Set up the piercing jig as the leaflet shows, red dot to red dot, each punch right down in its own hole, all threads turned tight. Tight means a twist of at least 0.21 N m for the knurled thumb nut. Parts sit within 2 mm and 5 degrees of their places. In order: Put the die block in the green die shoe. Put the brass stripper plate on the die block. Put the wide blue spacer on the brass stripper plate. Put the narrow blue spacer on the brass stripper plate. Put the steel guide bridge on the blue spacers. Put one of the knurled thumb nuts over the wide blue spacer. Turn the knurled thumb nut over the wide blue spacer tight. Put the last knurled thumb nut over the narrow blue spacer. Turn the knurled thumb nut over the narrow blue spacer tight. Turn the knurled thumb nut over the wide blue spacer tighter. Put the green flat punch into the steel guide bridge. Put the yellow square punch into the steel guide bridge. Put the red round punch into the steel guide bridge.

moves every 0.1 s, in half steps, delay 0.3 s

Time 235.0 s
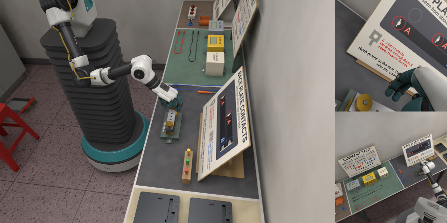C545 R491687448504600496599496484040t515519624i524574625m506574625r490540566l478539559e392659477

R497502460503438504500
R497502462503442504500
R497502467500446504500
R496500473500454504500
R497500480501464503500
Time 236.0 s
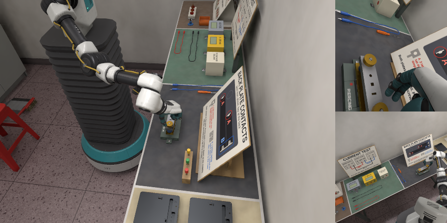C545 R490689431500600500573499568040t515519624i524574625m506574625r490540566l478539559e416635467

hold
hold
hold
hold
hold
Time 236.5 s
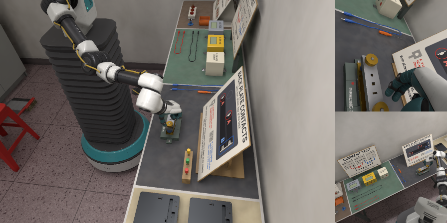C545 R489689431500600500573500568040t515519624i524574625m506574625r490540566l478539559e417634467

R496494503
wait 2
R495498504
R495506504
R494514506
R496518507
R496518507499500502500
R497508505
hold
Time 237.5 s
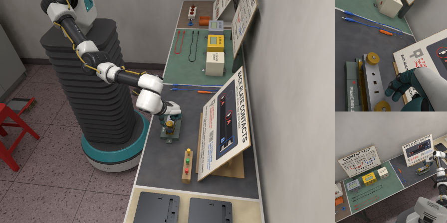C545 R489691432500600500573500568040t515519624i524574625m506574625r490540566l478539559e416635468

hold
hold
Rt500505500i500496500m500495500
R498494504499500497500
Rt500505500i500496500m500495500
Rt500505500i500496500m500495500
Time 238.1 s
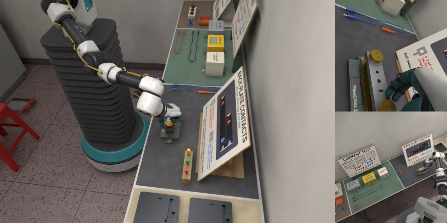C545 R489693432500600500573500568040t515519624i524574625m506574625r490540566l478539559e417635468

Rt500504500i500496500m500495500
Rt500505500i500496500m500495500
R496496503t500499500i500496501m500495500
R494496499500502500500i500496501m500500499
R492496498500512500500i500495500m500500499
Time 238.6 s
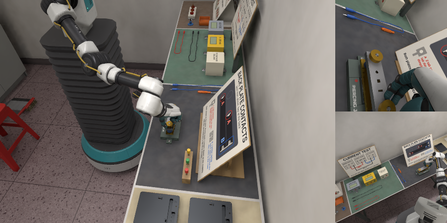C545 R489693432501600500573500568026t515526625i524567625m506566625r490540566l478539559e416636468

R490496497500526500500t500503499i499498499m500497499
R489496499499544502500t501516496i498492497m499490497r500500499l501501499
R488496501497560501500t502528491i497486495m499484494r500500497l501501497
R490498502498570499500t504533486i497481493m499479491
R492496502501580498500r500500497l501500497
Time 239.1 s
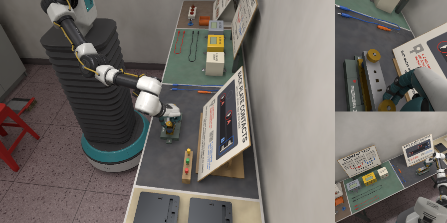C545 R489693432501600500581499558025t515527624i524565626m507567626r490540566l478539559e408642467

R494496503500584500500t506530487m499477490r500500497l500500498
R494498503500588500500l500500498
R494498503498590499500r500500497l500500498
R494496503497566501500
R494496503499532502500t508529487r500501497l500501498
